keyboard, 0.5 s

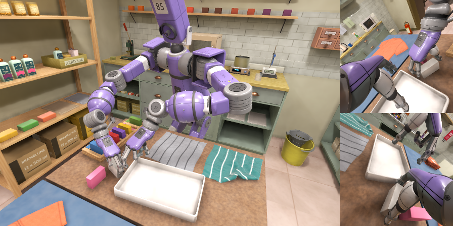R -224 599 628, 0 100 0, 70 0 -71, 93, tips 15 -7 125, 23 100 126, 7 102 125, -10 40 66. L -114 513 576, 0 100 0, 72 0 69, 92, tips 15 7 125, 24 -101 125, 7 -100 125, -10 -40 66. Base. Camera 1449, 2 46 89, 100 -4 0

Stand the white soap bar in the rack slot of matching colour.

R> f3 x6 thumb 0 1 -1 index 0 -4 0 middle 0 -6 0 ring 0 0 1
